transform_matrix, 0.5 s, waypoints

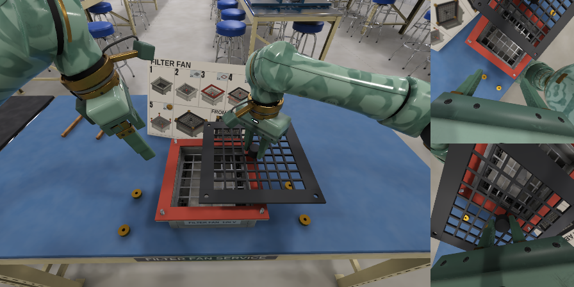R 471 -99 194, -1 0 -100, 70 71 0, 29. L 415 142 292, 11 -22 -97, -90 -43 0, 83. Base. Head 0 46. Camera 149 0 550, 69 0 -72, 0 -100 0
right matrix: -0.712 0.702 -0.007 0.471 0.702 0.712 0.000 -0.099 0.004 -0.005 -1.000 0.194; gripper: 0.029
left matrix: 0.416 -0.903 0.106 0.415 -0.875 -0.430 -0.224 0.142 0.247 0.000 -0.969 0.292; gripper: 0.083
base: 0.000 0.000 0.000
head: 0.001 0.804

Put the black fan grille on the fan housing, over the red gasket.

right matrix: -0.728 0.685 -0.003 0.469 0.685 0.728 0.003 -0.002 0.004 0.000 -1.000 0.176; gripper: 0.000
left matrix: 0.416 -0.903 0.106 0.414 -0.875 -0.430 -0.225 0.143 0.248 0.000 -0.969 0.292
